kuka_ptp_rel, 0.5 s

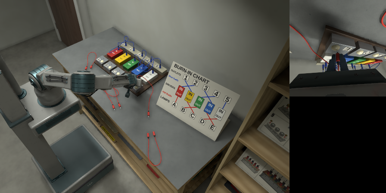R joints 82 63 57 115 -25 11 -59, 545 -204 71, 59 36 -72, -52 85 -1, 11. Torso joints 539. Base. Camera -138 -1042 1164, 44 49 -75, 74 -67 -1

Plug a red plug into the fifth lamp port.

PTP_REL {A1 -0.46, A2 0.88, A3 -0.75, A4 -0.35, A5 -0.41, A6 -0.54, A7 -0.26}
GRIP(6.0)
